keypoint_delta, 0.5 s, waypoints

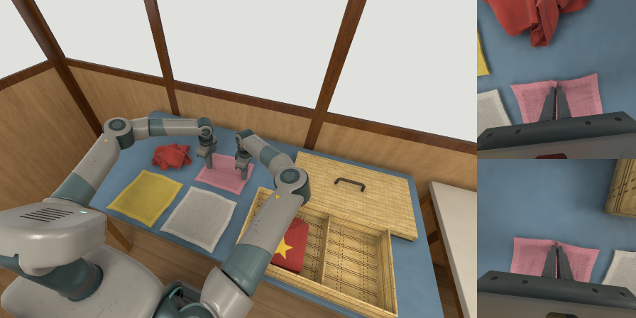R 36 862 698, 1 100 0, -38 0 -93, 4. L -149 862 774, 0 100 0, 38 0 93, 4. Base. Camera 1658, 1 72 69, 100 -1 0

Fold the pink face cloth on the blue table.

R501495501498499496501499504 L499494501499501496503501504 B500500500
